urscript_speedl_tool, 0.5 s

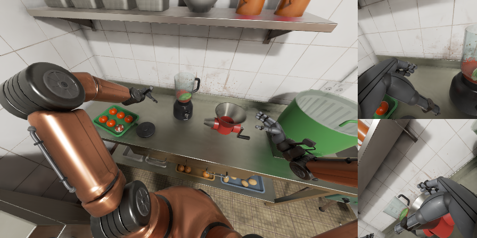R 348 396 338, -83 -15 53, 53 9 85, 81, tips 13 -10 103, 18 89 104, 3 90 105, -11 90 102. L -158 467 590, 54 77 35, 47 7 -88, 81, tips 12 11 103, 17 -89 104, 3 -90 105, -10 -90 102. Camera 1651, 0 75 66, 100 0 0

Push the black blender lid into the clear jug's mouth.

speedl(in_tool([0.000, 0.000, 0.000, 0.00, 0.00, 0.00]), a=5) # right
rq_move(0) # right
set_thumb([0.000, 0.000, 0.000]) # right
set_index([0.000, 0.000, 0.000]) # right
set_middle([0.000, 0.000, 0.000]) # right
set_ring([0.000, 0.000, 0.000]) # right
speedl(in_tool([-0.234, 0.026, 0.053, 0.19, -0.02, -0.15]), a=5) # left
rq_move(0) # left
set_thumb([0.000, 0.000, 0.000]) # left
set_index([0.000, 0.000, 0.000]) # left
set_middle([0.000, 0.000, 0.000]) # left
set_ring([0.000, 0.000, 0.000]) # left
